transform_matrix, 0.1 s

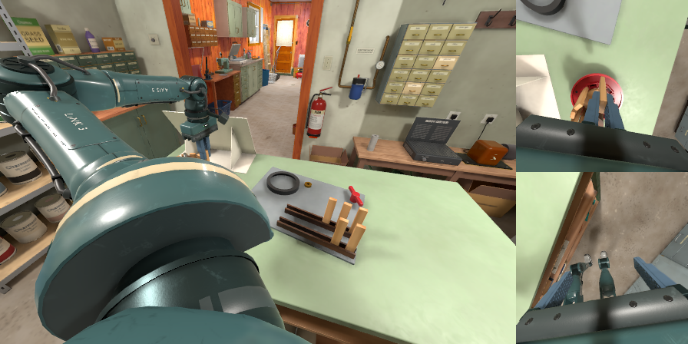R 379 -171 1078, 0 0 -100, 0 -100 0, 110. L 164 651 1068, 0 0 -100, -83 -56 0, 11. Base. Head 63 35. Camera 69 78 1388, 37 72 -58, 89 -46 0
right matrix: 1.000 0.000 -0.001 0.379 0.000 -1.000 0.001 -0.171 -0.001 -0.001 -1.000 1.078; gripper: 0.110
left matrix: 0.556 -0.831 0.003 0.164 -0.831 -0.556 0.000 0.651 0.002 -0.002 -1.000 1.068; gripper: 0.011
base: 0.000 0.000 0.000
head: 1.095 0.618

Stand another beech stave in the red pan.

right matrix: 1.000 0.000 0.000 0.379 0.000 -1.000 0.000 -0.171 0.000 0.000 -1.000 1.079
left matrix: 0.321 -0.947 0.003 0.110 -0.947 -0.321 -0.001 0.675 0.002 -0.002 -1.000 1.062; gripper: 0.000
